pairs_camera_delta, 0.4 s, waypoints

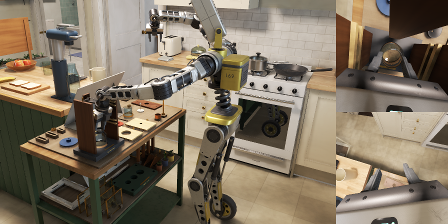R -85 -493 2098, 1 54 84, 100 3 -3, 60. L -349 89 1546, -23 84 49, 50 -33 80, 51. Base. Camera 804, 1 -92 -38

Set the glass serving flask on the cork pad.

R: position x=+1 y=+0 z=+0 | L: position x=+0 y=+10 z=+4 rotation rx=+0.4 ry=+0.7 rz=+0.2 grip=-10 | base forward=+0 left=+0 turn_left=+0.0
